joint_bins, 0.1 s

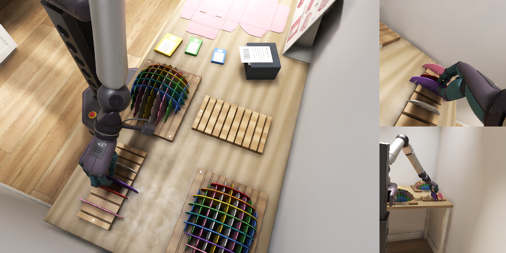R joints 20 59 -23 88 99 -15 -53, 508 -433 80, 3 -17 -98, 22 -96 17, 7, tips 15 36 124, 24 58 125, 6 58 125, -10 40 66, -21 39 60. Torso joints 741. Base. Camera 778 -460 754, -23 38 -90, 82 57 3

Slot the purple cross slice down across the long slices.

128 128 128 128 128 128 128 2 128 128 128 128 128 128 128 128 128 128 128 128 128 128 128 128 128 128 128
